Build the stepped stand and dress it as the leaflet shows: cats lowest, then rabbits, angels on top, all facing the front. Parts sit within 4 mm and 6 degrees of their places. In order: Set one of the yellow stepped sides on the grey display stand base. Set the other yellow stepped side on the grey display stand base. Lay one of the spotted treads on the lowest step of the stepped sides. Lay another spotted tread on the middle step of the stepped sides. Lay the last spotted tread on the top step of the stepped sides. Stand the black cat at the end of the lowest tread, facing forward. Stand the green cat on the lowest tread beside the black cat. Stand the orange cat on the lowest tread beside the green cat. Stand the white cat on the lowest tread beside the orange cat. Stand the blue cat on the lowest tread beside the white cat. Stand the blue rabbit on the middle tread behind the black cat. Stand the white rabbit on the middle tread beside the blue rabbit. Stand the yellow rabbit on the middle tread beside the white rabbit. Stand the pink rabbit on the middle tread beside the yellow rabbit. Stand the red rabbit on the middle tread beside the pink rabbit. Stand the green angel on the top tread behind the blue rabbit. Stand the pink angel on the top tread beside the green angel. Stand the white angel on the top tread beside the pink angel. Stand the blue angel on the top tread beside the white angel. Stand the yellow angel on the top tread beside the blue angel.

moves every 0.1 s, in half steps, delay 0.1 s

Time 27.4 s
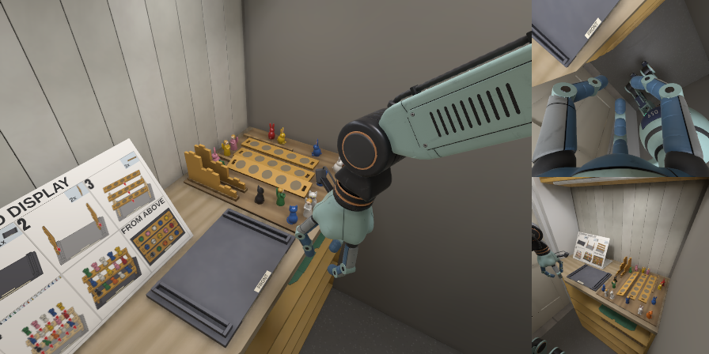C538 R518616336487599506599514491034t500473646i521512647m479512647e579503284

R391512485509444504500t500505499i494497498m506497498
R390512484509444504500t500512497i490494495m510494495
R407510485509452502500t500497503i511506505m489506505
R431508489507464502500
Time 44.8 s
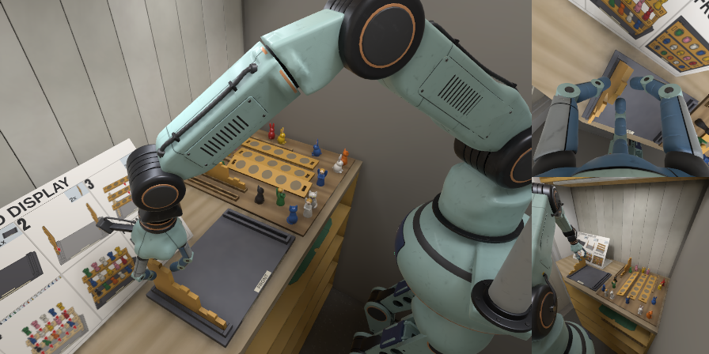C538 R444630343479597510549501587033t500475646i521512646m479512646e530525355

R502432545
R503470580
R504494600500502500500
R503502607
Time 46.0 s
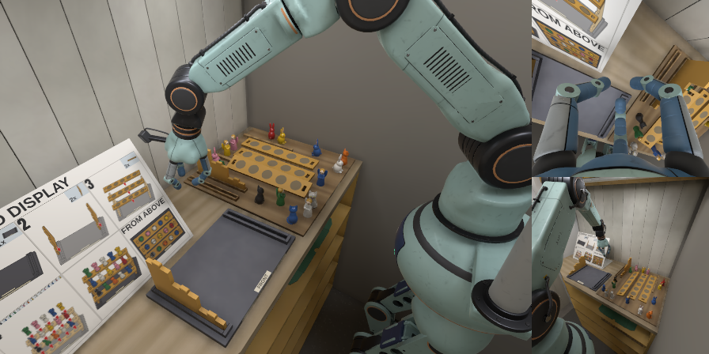C538 R447621403479597511550501586033t500475646i521512646m479512646e536518384

R503506607502502501500
R503506605
R503506605
R502504603
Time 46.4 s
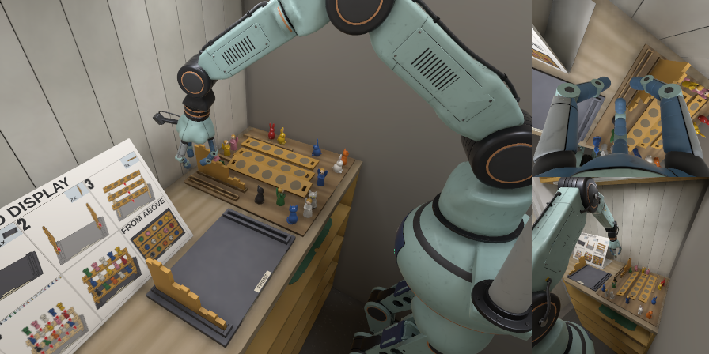C538 R448622427478597512551500586033t500475646i521512646m479512646e535522394

R504504602502502501500
R504504600
R504506584
R502504562
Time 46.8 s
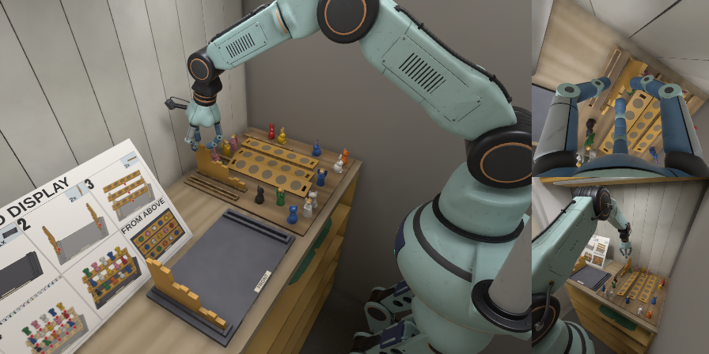C538 R449623448478597513552500586033t500475646i521512646m479512646e535528404

R500502533
hold
hold
R499498498
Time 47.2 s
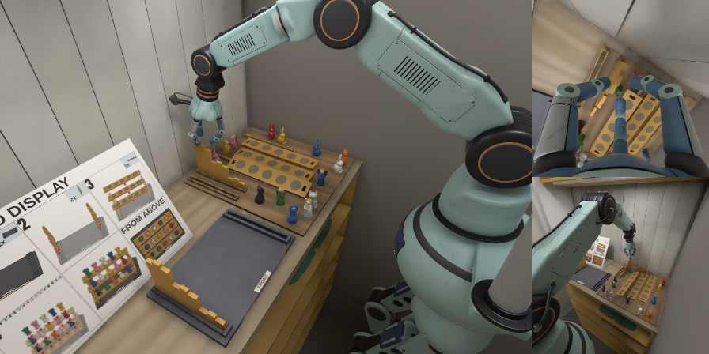C538 R449624452478597513552500586033t500475646i521512646m479512646e535530406

hold
R500504500
R500518500
R501534502
R501546502
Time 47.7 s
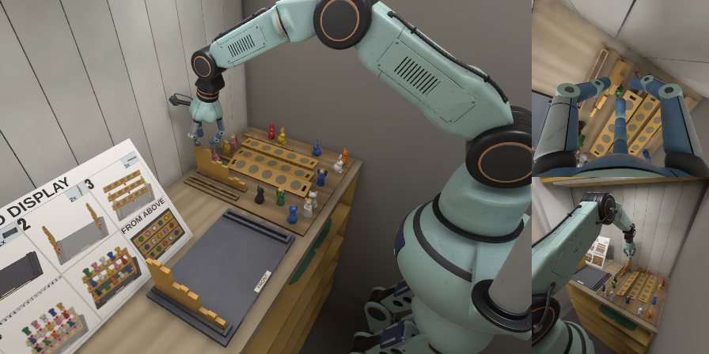C538 R449626452478597514552500586033t500475646i521512646m479512646e534532407

R500548500
R502540499
R500526500
R500512500
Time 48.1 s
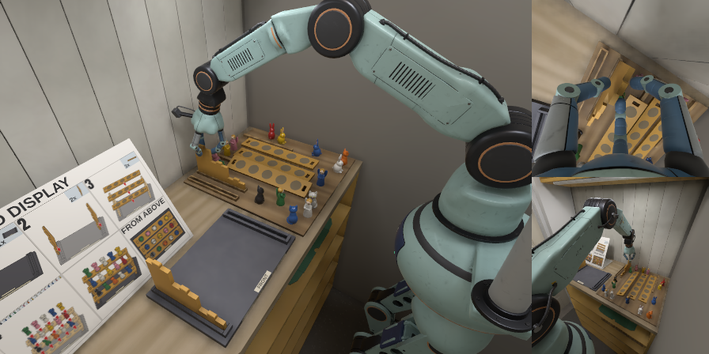C538 R449635452478597514552500586033t500475646i521512646m479512646e532535408

hold
hold
Rt500505500i496498500m504498500
hold
Rt500505500i496498500m504497500
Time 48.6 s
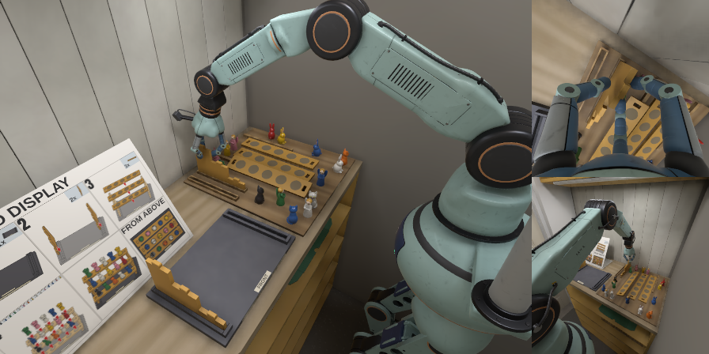C538 R449636452478597514552500586029t500478646i520512646m480512647e532536408

Rt500505500i496498500m504497500
Rt500505500i496498500m504497500
Rt500505500i496498500m504498500
Rt500505500i496497500m504498500
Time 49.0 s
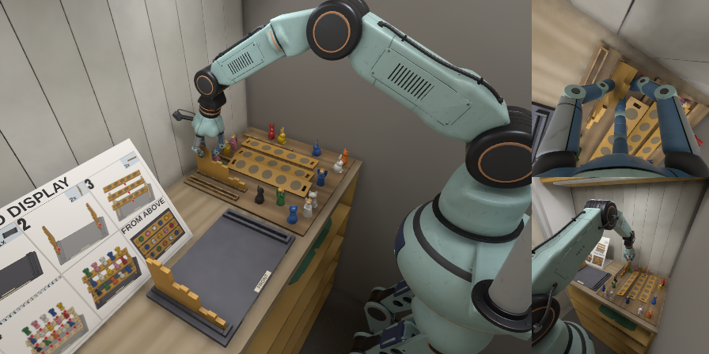C538 R449636452478597514552500586018t500484647i515509646m485508647e532536408

Rt500505500i496497500m505498500
Rt500499500i496497500m500499500
Ri495497500
Rt500499499i495496499m499500499
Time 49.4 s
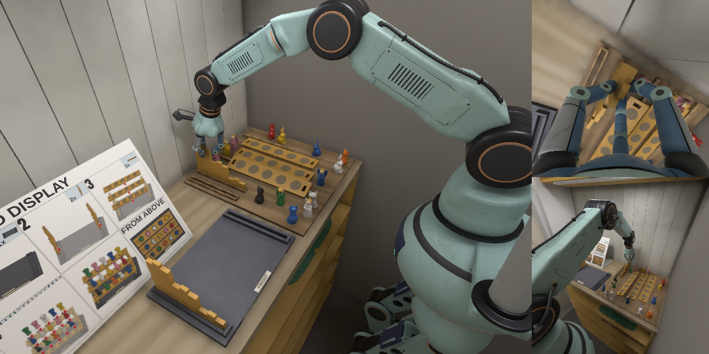C538 R449636452478597514552500586013t500485647i512508647m488508647e532535408

Ri495496499
Ri495496499
Rt500505498i496496497m504497498
Rt500515493i484490489m517490491
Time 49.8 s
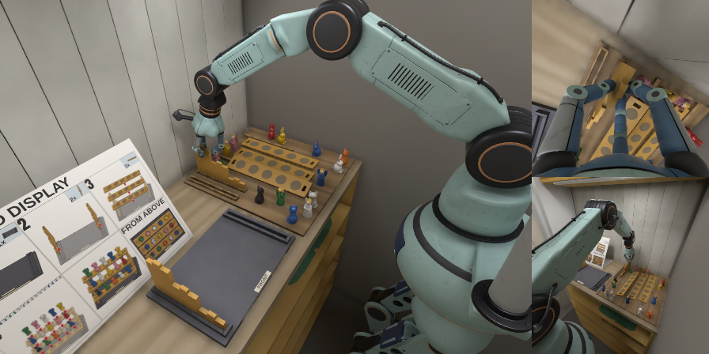C538 R449636452478597514552500586012t500483647i508506647m487508646e532536408

Rt500524486i475484478m527484481
Rt500527483i474482475m526484478
Ri475482477m525484479
hold
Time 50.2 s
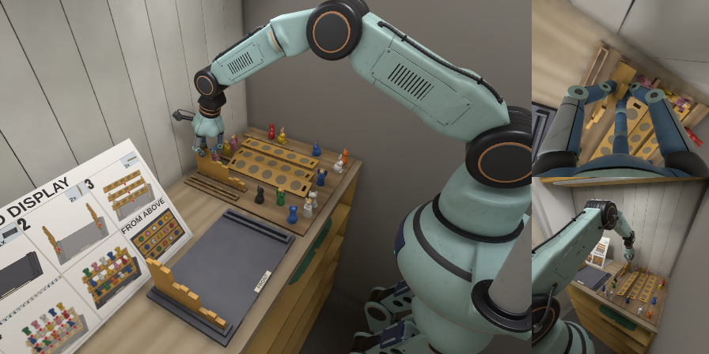C538 R449636452478597514552500586003t500486646i504505645m494505644e532536408

Rt500525485i474482476
hold
R500492500
R500474500500502500500
R503450495
R510430483
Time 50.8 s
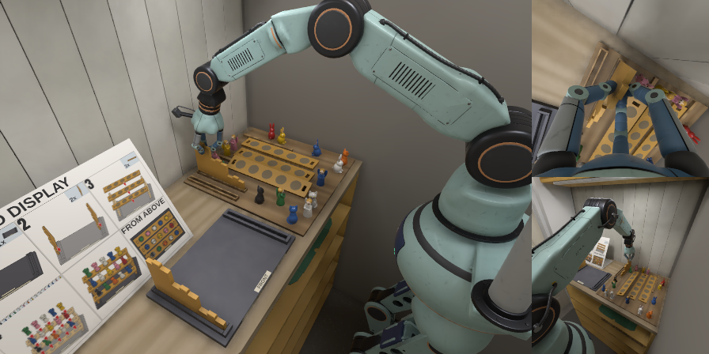C538 R449630452478597514553500585003t500486646i504505645m494505644e533532407

R520428466499498498500
R534446441
R544474424499498496500
R548496417
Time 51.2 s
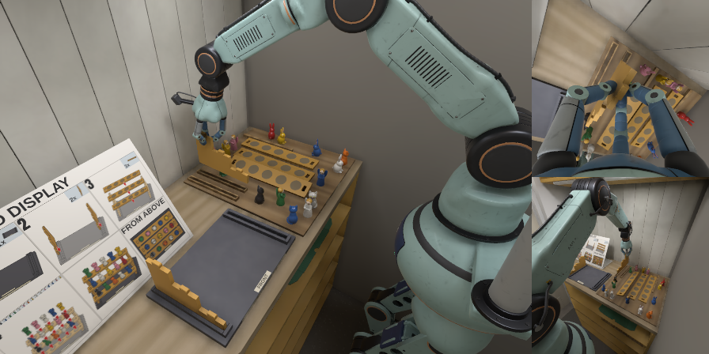C538 R456619440479597514551499586003t500486646i504505645m494505644e540519400

R548508415499498496500
R548512415497498497500
R546512415497498497500
R548512417
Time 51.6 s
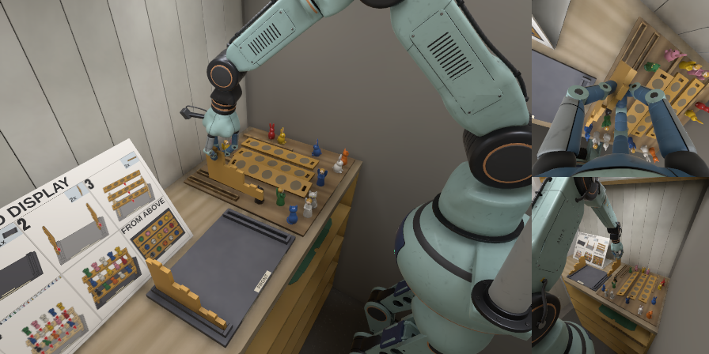C538 R465621424480597513550499586003t500486646i504505645m494505644e545511393

R548512417497498497500
R546512417
R539516428497498497500
R525524454
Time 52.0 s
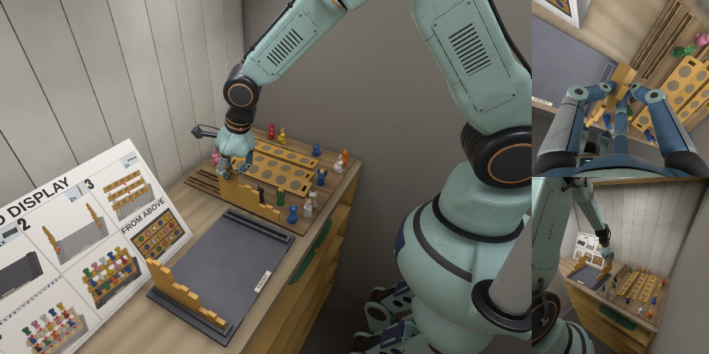C538 R476624404481598511549499587003t500486646i504505645m494505644e550504384

R513528478
R504518493499500498500
hold
hold
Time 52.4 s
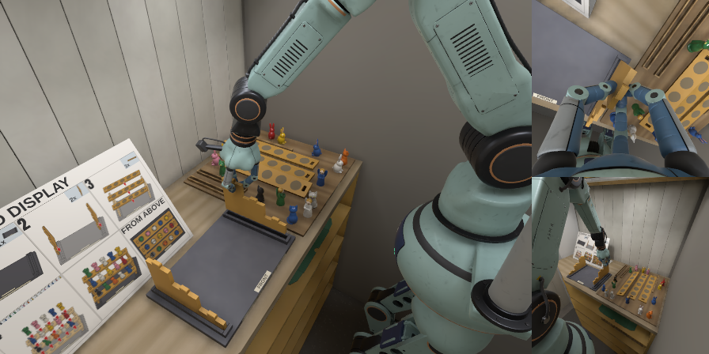C538 R477628401482598511549499587003t500486646i504505645m494505644e549505383

R501506502497498497500
R499514502495498495500
R497520503495498497500
R496520501498498499500
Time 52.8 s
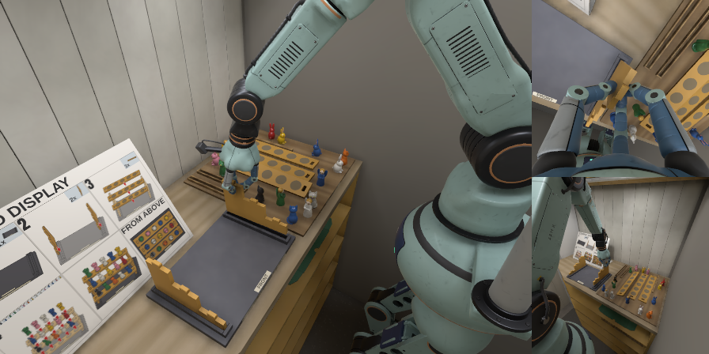C538 R477630401484598508548500588003t500486646i504505645m494505644e548506384

R498514501
R497508503
R499506502501500502500
R502506499501500504500
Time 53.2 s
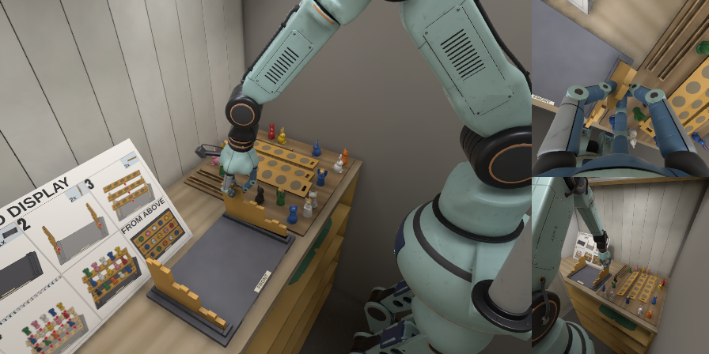C538 R477633402484598508547501588003t500486646i504505645m494505644e546508385

R503506497502500506500
R505508497503500505500
R505508497503500503500
R503506497501500504500
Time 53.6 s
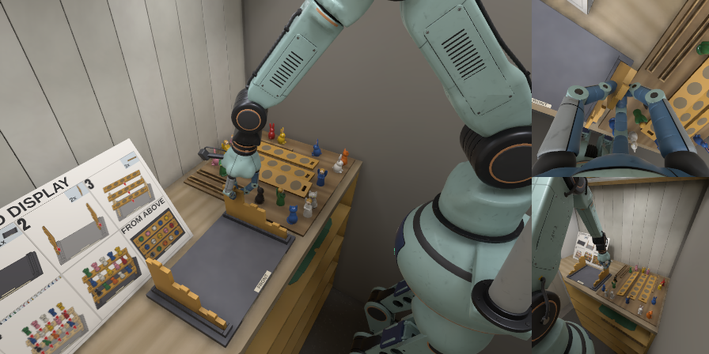C538 R477635401481598510547501588003t500486646i504505645m494505644e546508384

hold
R500502500
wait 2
R500502500t500513493i486490489m513491491
Rt500501500i499500500m501500500
Rt500498500i502501500m498501500
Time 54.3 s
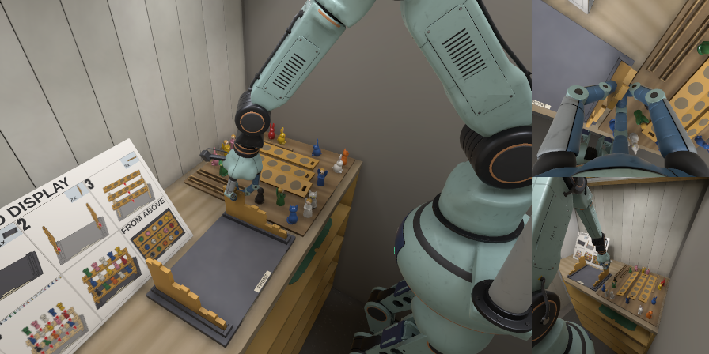C538 R478635401480597510547501588004t500486646i504505645m494505644e546507384

Rt500496500i503502500m497502500
Rt500490499i513506500m491505500
Rt500488500i513505501m490505502
Rt500493500i512504501m490504502
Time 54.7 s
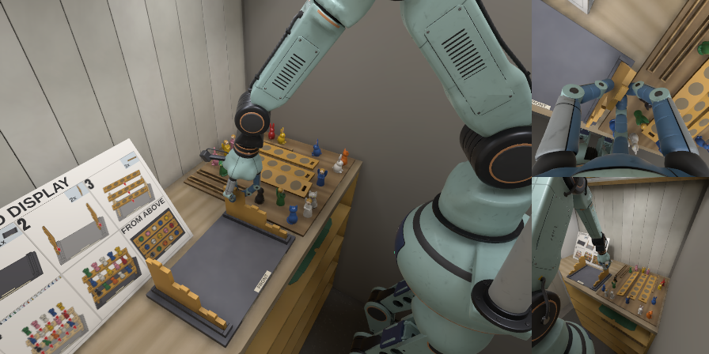C538 R478635401480597510547501588022t500476646i514510645m486510645e546507384

Rt500499501i507502501m493502502
R500488500m496501501
R500466500
R503440505503494497500t500501500i501500500
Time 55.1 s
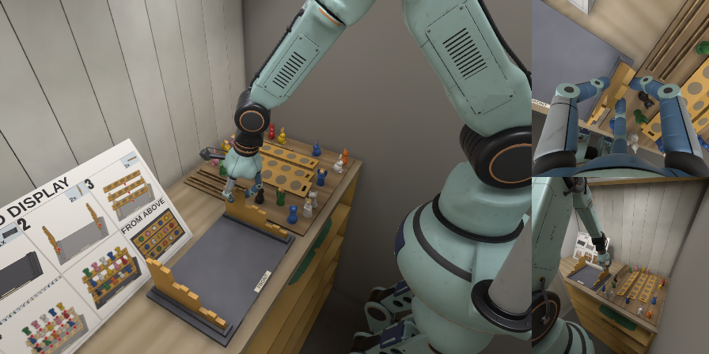C538 R477632401479597510547501588032t500475647i520512646m480512646e548506384

R508424514506484492500
R514440529506470484500t500489499i511506500m489506500
R518480543508456477500t500484500i515509500m485509500
R520514551509450473500
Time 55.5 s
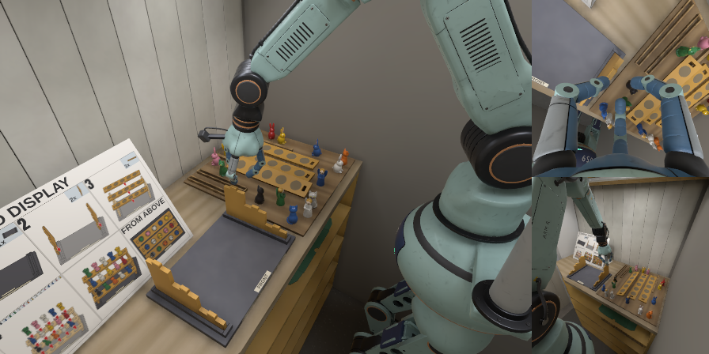C538 R480621406486598511531494595042t500470647i525514646m475514647e554501384

R522526552509448471500t500492500
R524530552506446469500
R524530552504444468500
R522530552501446471500
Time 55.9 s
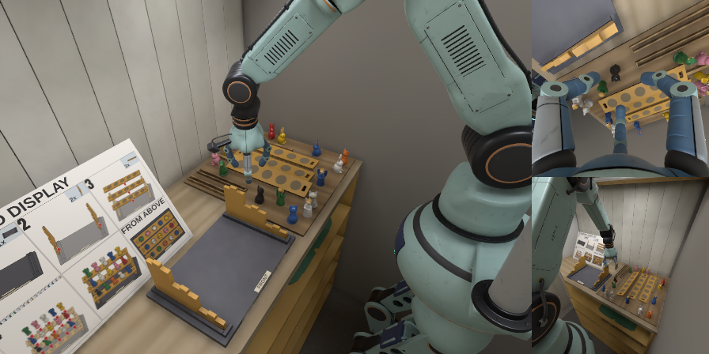C538 R486627418505599514484487598066t500459647i535521646m465521646e547508390

R522530552498448469500
R524530552496448470500
R524532552494446469500
R522530550492448469500
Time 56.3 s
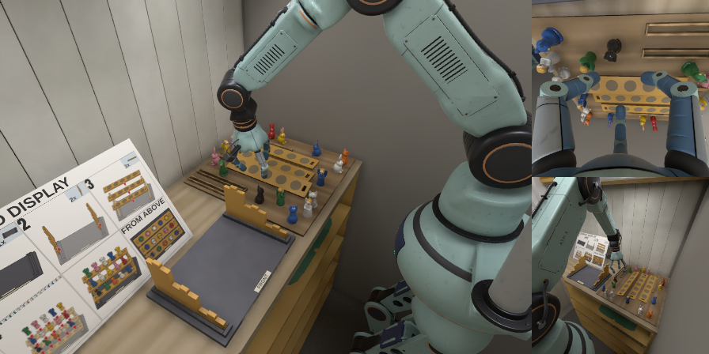C538 R491633428519597515449497586066t500459647i535521646m465521646e542514394

R522530550490450470500
R520526544490454472500
R516520535492466479500
R509512520494480487500
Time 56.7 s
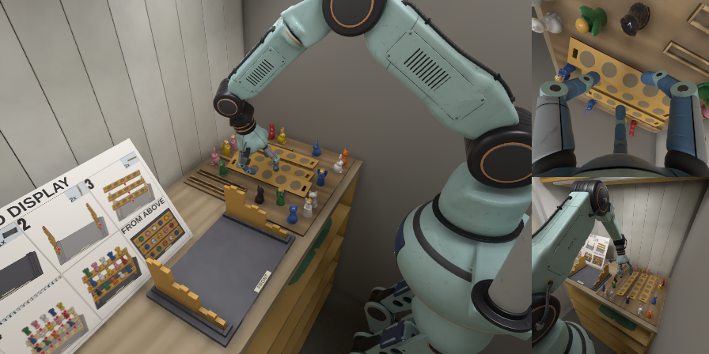C538 R497639439535592518423518561066t500459647i535521646m465521646e536525401

R504506507498492494500
R501500502
R500500500500500500500
hold
R500500500
R502508501
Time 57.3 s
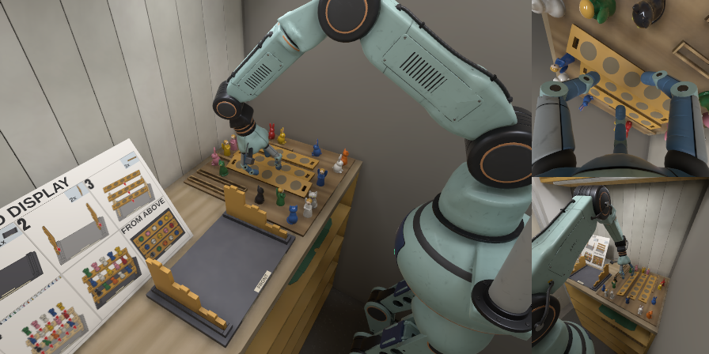C538 R497640440537591518421521557066t500459647i535521646m465521646e535526402

R507522504501500502500
R511538510
R510548514
R510546514502498499500
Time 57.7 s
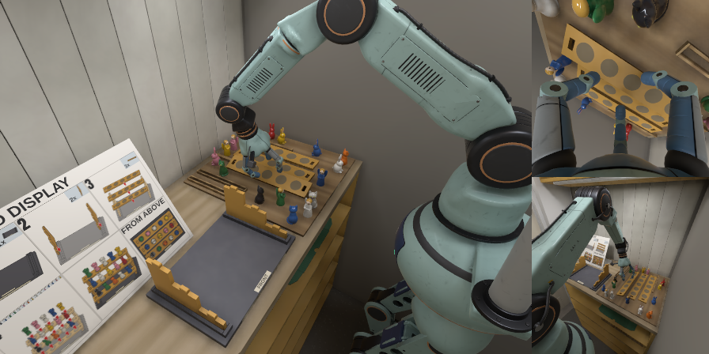C538 R499646442536591518421520558066t500459647i535521646m465521646e534529404

R507534511
R503520505501500502500t500512500i490494500m510494500
R502510501
Rt500512500i490494500m510494500
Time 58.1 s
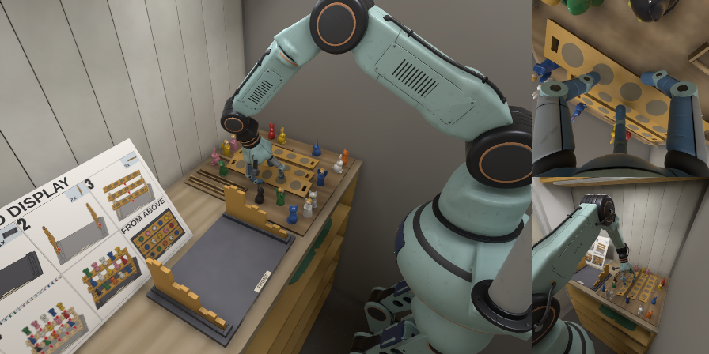C538 R500652444536592519420519557057t500464647i532519646m468519647e533532405

Rt500506500i499500500m501499500
Rt500501499i495498498m506498498
Rt500503498i490495496m511495496
R501502502t500506497i485492495m516492495
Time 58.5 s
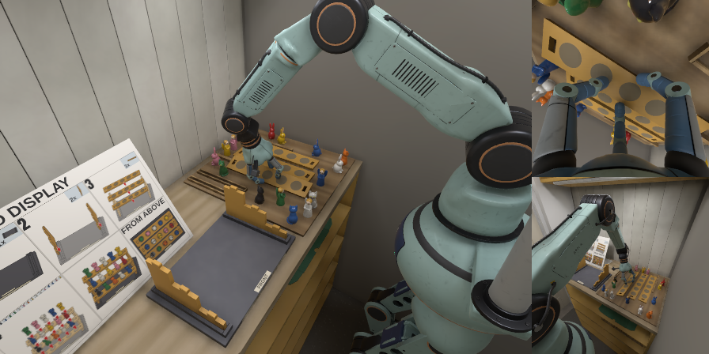C538 R500652444535592519420519557049t500473646i531517647m469517647e533532405

hold
Rm515494495
Rm515496495
hold
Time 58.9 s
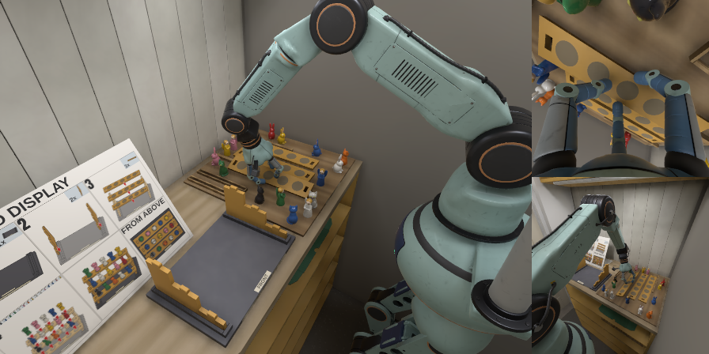C538 R500653444535592519420519557043t500478644i531512646m470512646e533532405

hold
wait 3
R500478500
R500452500
R501424498
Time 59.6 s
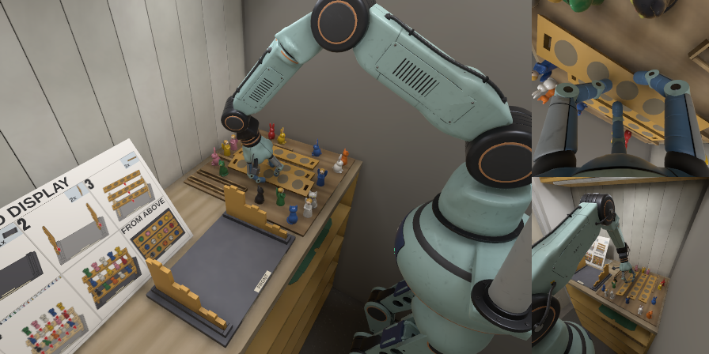C538 R500649444535592519420519557042t500478644i531511646m470512646e534531405

R501406498
R498396494499498498500
R498398486498492499500
R497406466493482498500
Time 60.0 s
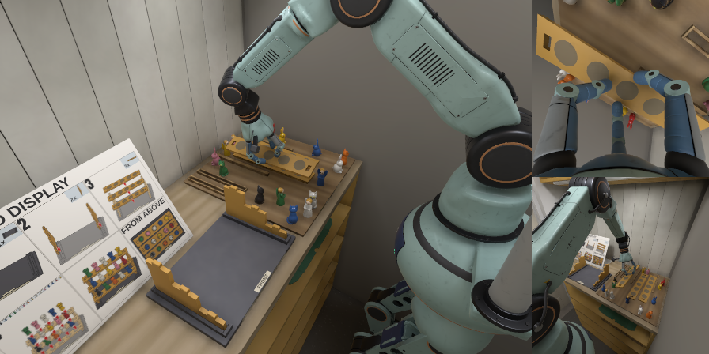C538 R500626443535592519419519555042t500478644i531511646m470512646e542517400

R495420443489472499500
R490442422485462498500
R488464408482454496500
R488484400482448496500
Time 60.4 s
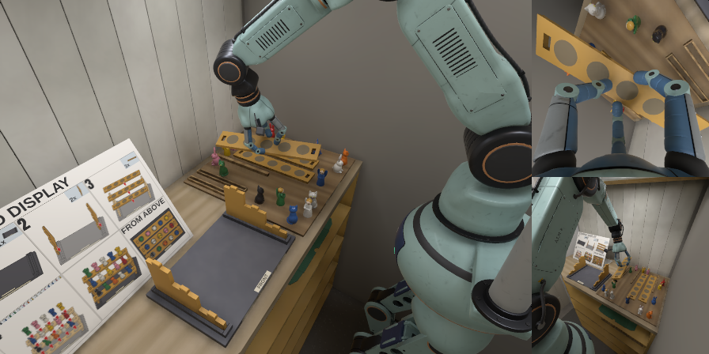C538 R498613427531593519407525528042t500478644i531511646m470511646e548507391

R487496398483448498500
R487502398485448498500
R487502398485446498500
R487502396485446498500
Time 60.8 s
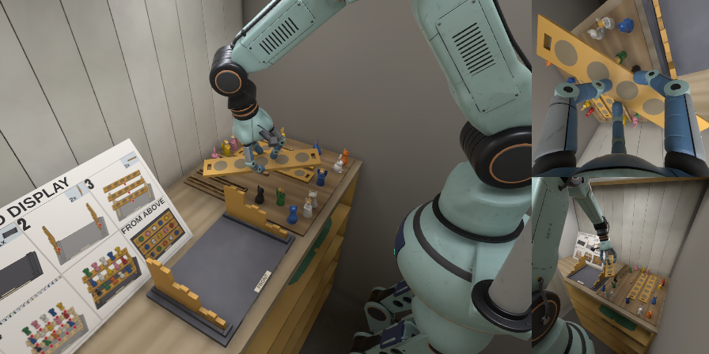C538 R495613404524595520405527486042t500478644i531511646m470511646e551503381

R489502397485446498500
R487504398487444497500
R487504398487446497500
R487508398489446497500
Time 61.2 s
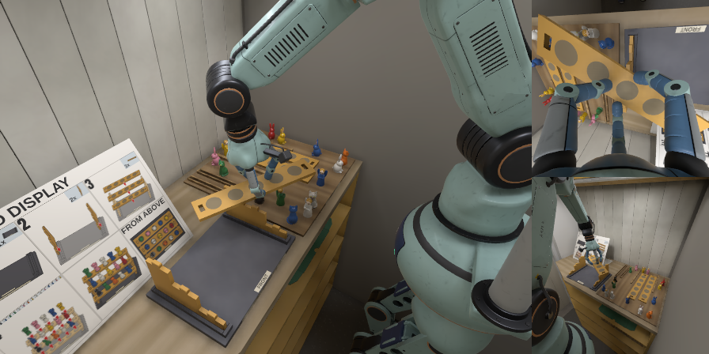C538 R492614382518596519419526447042t500478644i531511646m469511646e551502372

R489518402489448499500
R489540410491452498500
R490562422493458498500
R494580446494470500500
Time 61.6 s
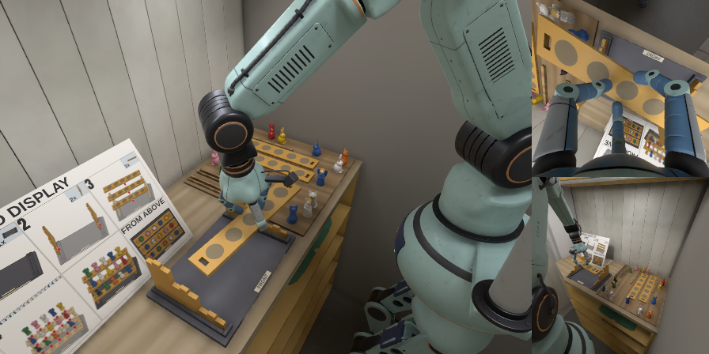C538 R489622362513597520444523420042t500478644i531511646m469511646e547505364

R495588466496482501500
R498574486498492501500
R499554496
R500526500
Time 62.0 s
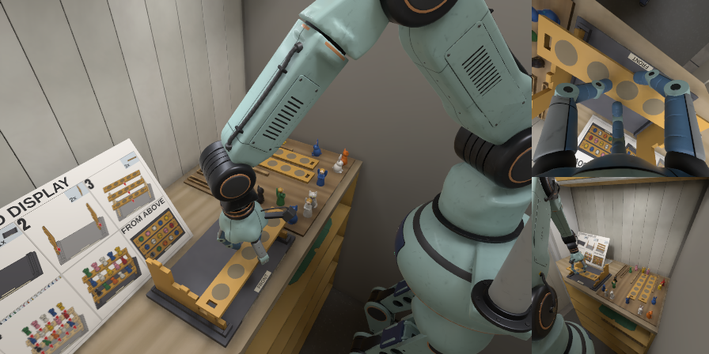C538 R489638358511598519452522415042t500478644i531511646m469511646e539512360

hold
R500500500
R500500500
hold
hold
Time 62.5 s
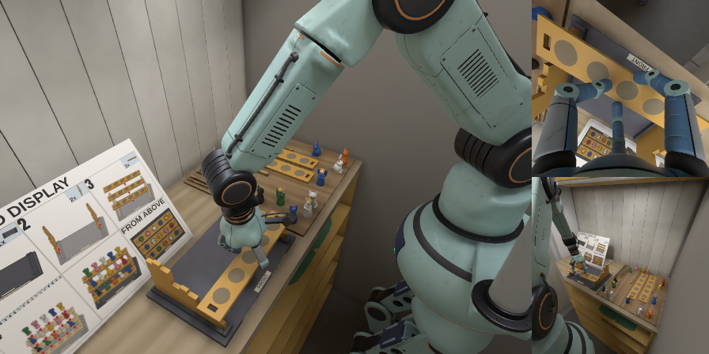C538 R489639358511598519451522415042t500478644i531511646m469511646e539513360

hold
hold
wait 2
R496512501496500501500
R492526502495498503500
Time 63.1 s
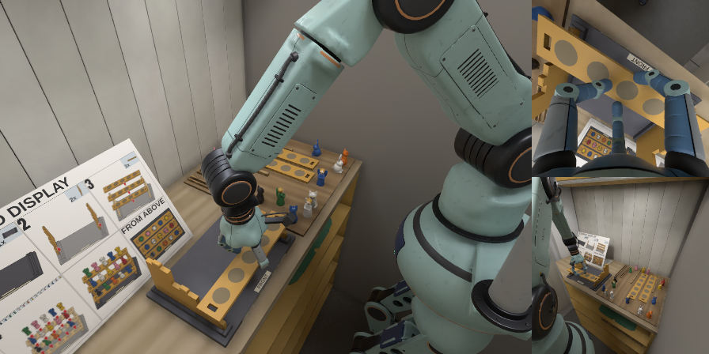C538 R489639358511598518451521415042t500478644i531511646m469511646e538513361

R495528503
R499522502
R500516500
R500514500
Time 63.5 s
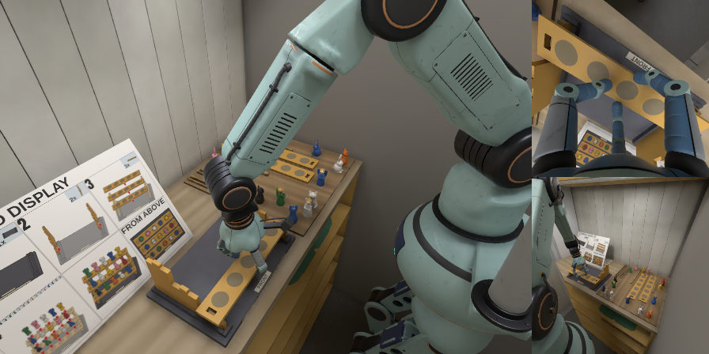C538 R488645358510598517452519415042t500478644i531511646m469511646e536516361

R500510500
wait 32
R500500500
hold
hold
hold
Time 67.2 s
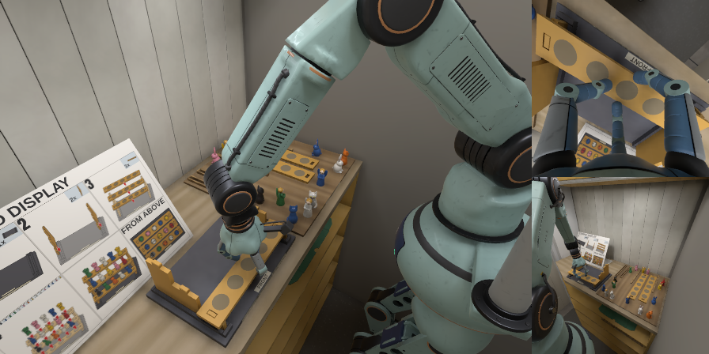C538 R488646358509598517452519414042t500478644i531511646m470511646e535517361

Ri486496496m514496496
Rt500498500i488497496m512497496
Rt500490502i496501499m504502499
Rt500483503i503506500m496506500
Rt500483503i506508501m494508501
Ri506509501m493509501
Ri504507501m496506501
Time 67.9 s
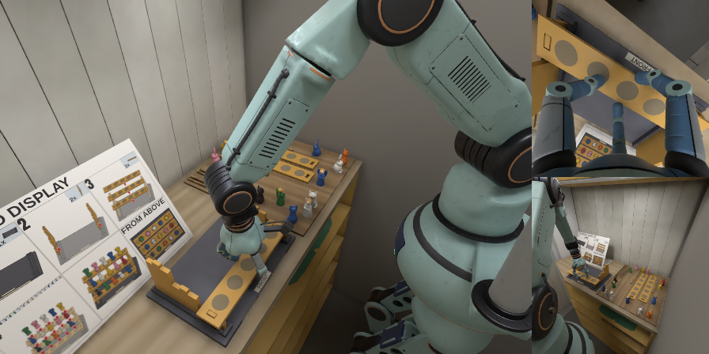C538 R488646358509598517452519415056t500464646i533515646m467515646e535517361

Ri501504500m499503500
Ri499501500
R500486500
R500464500
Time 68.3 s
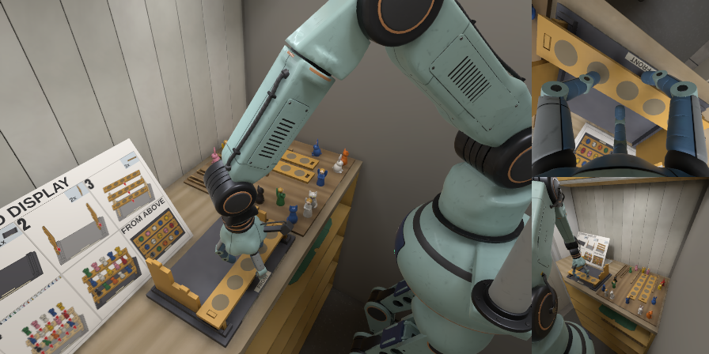C538 R488646358509598517452519415067t500459647i536521647m464520647e535517361

R502434508500504500500
R505412517498508501500
R508412539498518501500
R512426567499528502500
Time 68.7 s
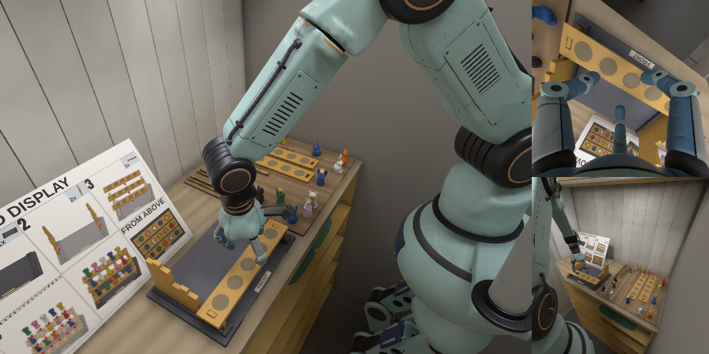C538 R488633360509598516449518416066t500459647i536521647m464520647e542509363

R513454590499538502500
R516482601497544503500
R515502606497546503500
R516510607498546501500
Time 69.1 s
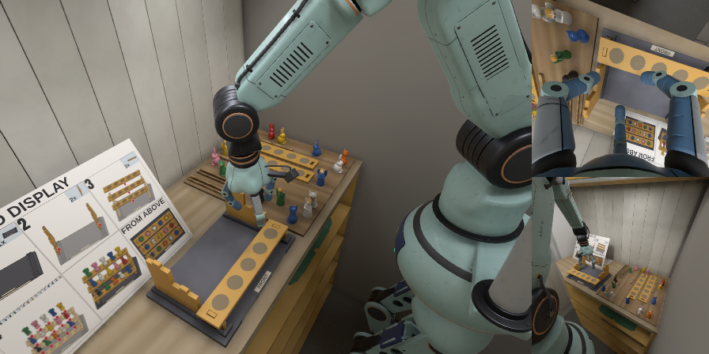C538 R491622377511599511428515432066t500459647i536521647m464520647e550503373

R518516609500546500500
R518516609500546500500
R516516607498546501500
R516516607498546501500
